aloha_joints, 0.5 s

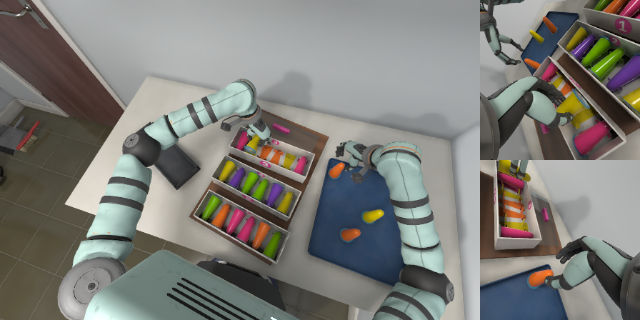R joints 57 49 -17 97 94 -102 38, 601 -220 118, -5 2 -100, 85 52 -3, 38, tips 13 14 104, 17 65 105, 3 65 105. L joints 92 39 -60 70 127 -97 -20, 597 65 114, 7 24 -97, 11 96 25, 22, tips 12 -21 104, 18 -56 106, 3 -56 105. Torso joints 159. Base. Camera 237 -29 760, 39 17 -91, 31 -95 -5
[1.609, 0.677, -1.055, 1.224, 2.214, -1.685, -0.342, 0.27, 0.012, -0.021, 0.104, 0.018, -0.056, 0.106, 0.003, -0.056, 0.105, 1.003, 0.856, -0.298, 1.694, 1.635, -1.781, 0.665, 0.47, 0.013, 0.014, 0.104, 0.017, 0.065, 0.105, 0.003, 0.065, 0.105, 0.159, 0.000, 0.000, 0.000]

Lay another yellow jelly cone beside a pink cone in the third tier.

[1.617, 0.659, -1.061, 1.136, 2.258, -1.732, -0.360, 0.09, 0.013, -0.032, 0.101, 0.017, -0.048, 0.103, 0.003, -0.052, 0.104, 0.972, 0.849, -0.280, 1.702, 1.579, -1.739, 0.594, 0.47, 0.013, 0.014, 0.104, 0.017, 0.065, 0.105, 0.003, 0.064, 0.105, 0.159, 0.000, 0.000, 0.000]
